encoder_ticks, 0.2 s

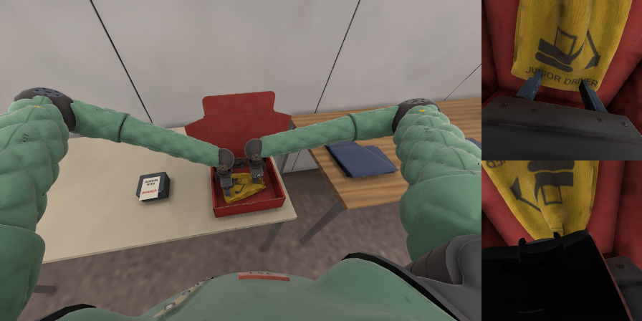R joints 80 45 -109 123 69 -75 -9, 577 -151 52, 0 -5 -100, 100 2 0, 10. L joints 89 24 -121 117 73 -62 9, 567 -10 27, 0 0 -100, -100 -2 0, 72. Torso joints 759. Base. Head -9 49. Camera 142 -14 715, 65 -10 -76, -15 -99 0
2961,2562,807,3446,2828,1189,1950,10,3062,2318,667,3377,2877,1340,2150,72,759,0,0,2048,1949,2602

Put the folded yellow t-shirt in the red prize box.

2962,2565,799,3445,2824,1201,1948,7,3060,2316,667,3375,2876,1340,2151,72,760,0,0,2048,1949,2601
